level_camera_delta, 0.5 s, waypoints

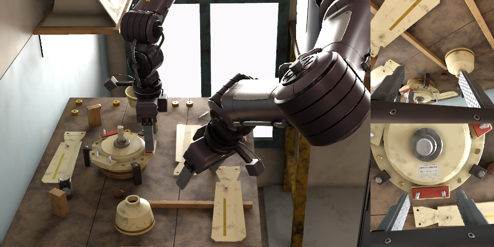R -108 779 1273, 0 100 0, 3 0 100, 67. L 5 714 1021, -33 87 37, -74 0 -67, 80. Base. Camera 861, -2 50 86, 100 3 0

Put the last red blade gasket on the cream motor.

R576486547500441500509 L500500500500500500500 B500500500
